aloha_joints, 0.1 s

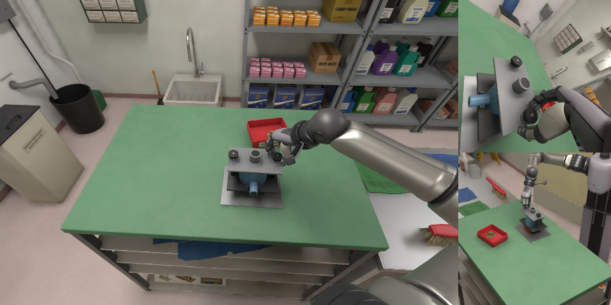R joints 129 94 54 121 -103 -60 22, 447 -306 154, -1 0 -100, 99 14 -1, 37, tips 12 15 104, 20 64 106, 6 64 105, -8 34 56. Torso joints 828. Base. Head -22 48. Camera 123 -32 620, 62 -25 -74, -38 -93 0
[2.258, 1.640, 0.946, 2.107, -1.804, -1.052, 0.392, 0.45, 0.012, 0.015, 0.104, 0.020, 0.064, 0.106, 0.006, 0.064, 0.105, -0.008, 0.034, 0.056, 0.828, 0.000, 0.000, 0.000, -0.385, 0.837]

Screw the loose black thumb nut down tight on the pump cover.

[2.265, 1.631, 0.936, 1.984, -1.488, -0.996, -0.159, 0.46, 0.012, 0.015, 0.105, 0.020, 0.064, 0.106, 0.006, 0.064, 0.105, -0.008, 0.034, 0.056, 0.828, 0.000, 0.000, 0.000, -0.385, 0.837]
